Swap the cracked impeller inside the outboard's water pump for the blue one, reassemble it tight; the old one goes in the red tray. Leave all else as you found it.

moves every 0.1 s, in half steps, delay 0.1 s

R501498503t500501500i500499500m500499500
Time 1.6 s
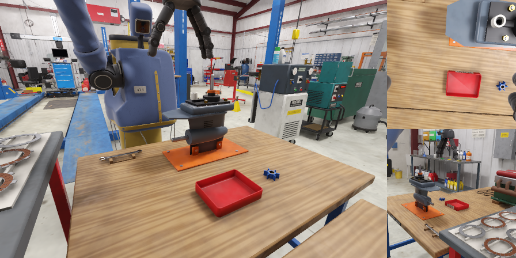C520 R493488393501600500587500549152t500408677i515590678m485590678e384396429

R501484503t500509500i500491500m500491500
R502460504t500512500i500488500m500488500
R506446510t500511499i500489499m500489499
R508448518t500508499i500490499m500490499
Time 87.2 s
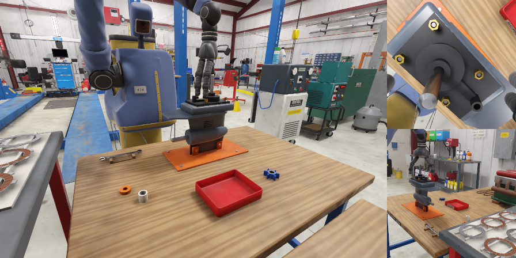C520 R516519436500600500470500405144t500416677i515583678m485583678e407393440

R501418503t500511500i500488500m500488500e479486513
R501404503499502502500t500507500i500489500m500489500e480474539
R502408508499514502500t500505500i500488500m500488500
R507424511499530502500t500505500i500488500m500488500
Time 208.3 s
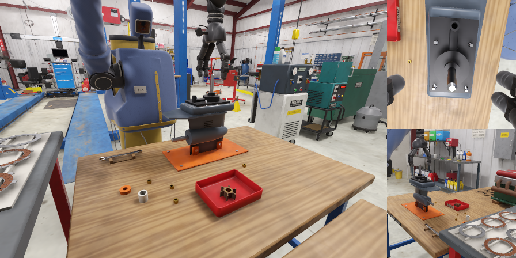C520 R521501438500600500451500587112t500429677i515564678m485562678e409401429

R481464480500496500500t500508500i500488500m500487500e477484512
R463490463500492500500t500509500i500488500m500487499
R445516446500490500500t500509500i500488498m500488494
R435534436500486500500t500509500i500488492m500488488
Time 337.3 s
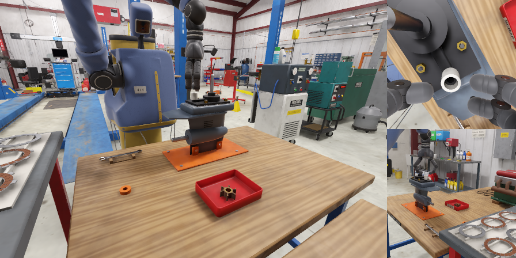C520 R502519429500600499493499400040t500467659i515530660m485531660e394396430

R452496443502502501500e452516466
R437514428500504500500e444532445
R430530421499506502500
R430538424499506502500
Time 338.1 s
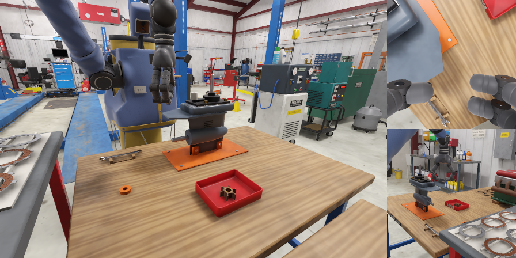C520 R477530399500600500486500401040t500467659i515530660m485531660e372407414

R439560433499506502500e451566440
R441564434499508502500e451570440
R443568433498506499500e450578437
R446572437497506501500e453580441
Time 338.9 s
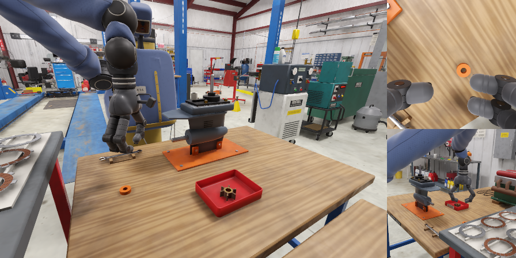C520 R453560372500600500477500403040t500467659i515530660m485531660e353435392

R475592472500504500500e487570463
R487580486
R495562497e500550475
R499544502e493556475
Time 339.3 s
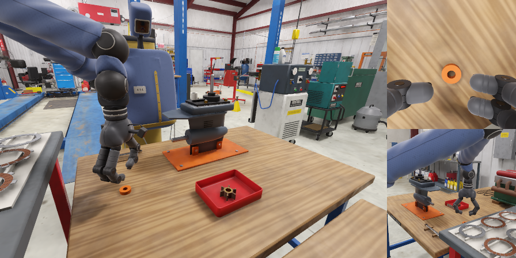C520 R449580366500600500475500403040t500467659i515530660m485531660e350451383

R499524502e490548481
Re493526489
hold
hold
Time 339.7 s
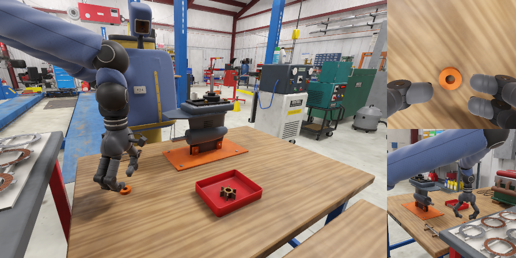C520 R448584366500600500475500403040t500467659i515530660m485531660e349457381

R502500504
R502516505500506500500
R501534507500510500500
R500540504
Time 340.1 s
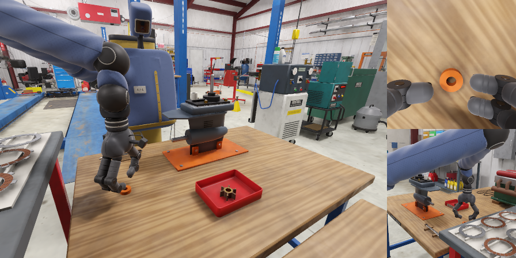C520 R448587367500600500471500404040t500467659i515530660m485531660e349459379

R501536503
R501526503
R500516504
hold
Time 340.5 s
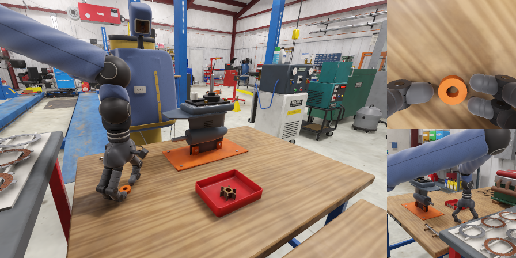C520 R449594367500600500470500404040t500467659i515530660m485531660e350462378

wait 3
R500498500
R500500500
R501500503
R501500503
Ri500501501
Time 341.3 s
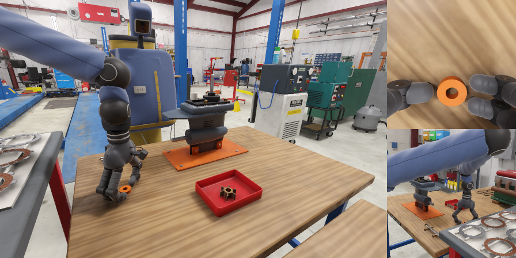C520 R448594367500600500470500404040t500467658i515530660m485530660e350463378

hold
R501500503
Rm500500501
Rt500505500i500497501m500496501
Rt500506500i500496500
Ri500495500m500495500
Rt500503500i500495500m500495500
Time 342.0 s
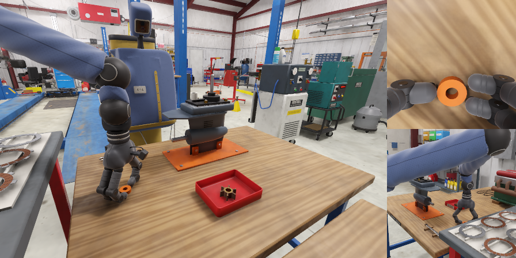C520 R448594367500600500470500404032t500473658i515527660m485527660e350463378

Rt500502500i500496500m500495500
Rt500502500i500496500m500495500
R501498503t500498500i500496500m500501500
Rt500499500i500500501m500500501
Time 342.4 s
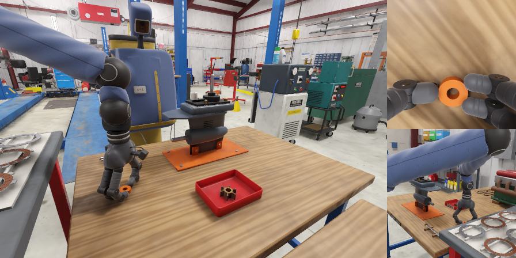C520 R449594367500600500470500404027t500473659i515523660m485523660e350463378

R501500503t500501499i500500499m500499500
Rt500504498i500499499m500497499
hold
Rt500504499i500498500m500497499
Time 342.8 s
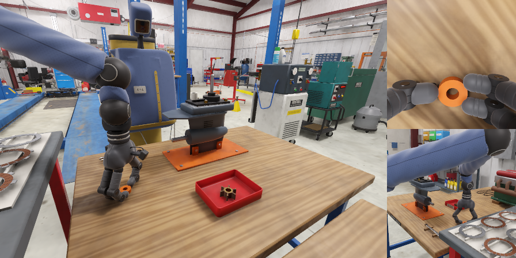C520 R449594367500600500470500404027t500474658i515523659m485523660e350463378

hold
hold
R501474503i500497499m500496499
R501446503
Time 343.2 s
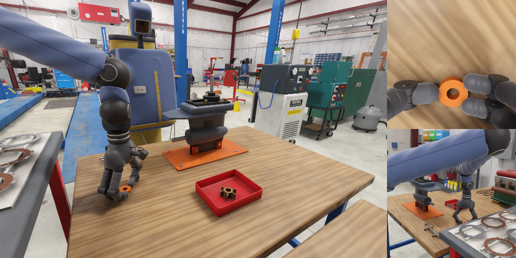C520 R448594367500600500470500404026t500474658i515523660m485523660e350463378

R501414503
R503396506e483452525
R510386510e493444528
R521386519e505442528
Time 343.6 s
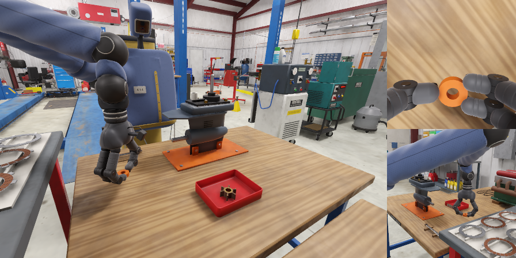C520 R449576367501600500470500404026t500474658i515522659m485523660e347456381

R532390529e516444525
R538396538e524448523
R545402546e532444525
R551406552e544422541
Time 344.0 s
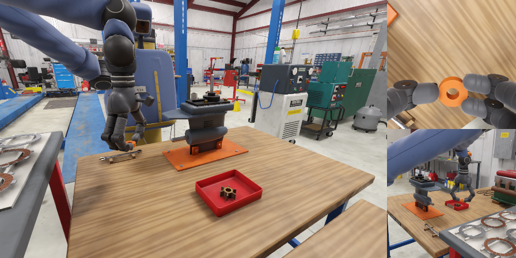C520 R455554374501600500471500404026t500474658i515522659m485523660e349443387

R554410556e548420545
R559414559e546438537
R561420560
R562422561e549454530
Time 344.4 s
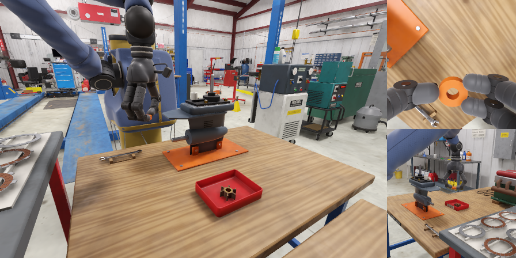C520 R467536385500600499471500404026t500474658i515522659m485523660e358428396

R564426566e555434549
R566428570e556434555
R566432570500502500500e556452543
R569434569e557468533
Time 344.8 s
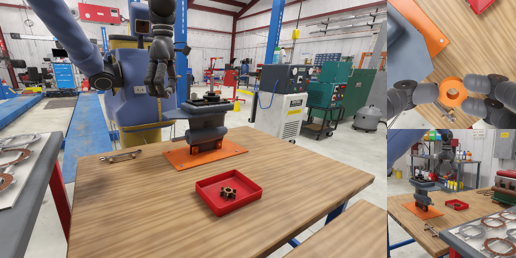C520 R482519400500600499470499405026t500474658i515522659m485523660e373413408

R570438567e558470531
R572442571
R573444574
R574446576
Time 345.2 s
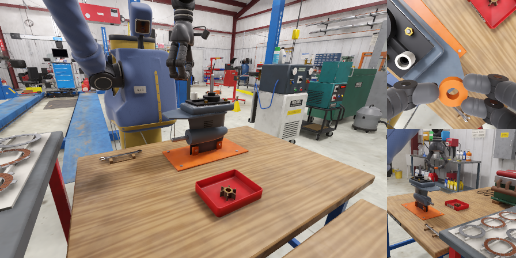C520 R497507414500600500470500405026t500474658i515522659m485523660e386406416

R576452577
R578458577
R577468576e572486539
R571480573
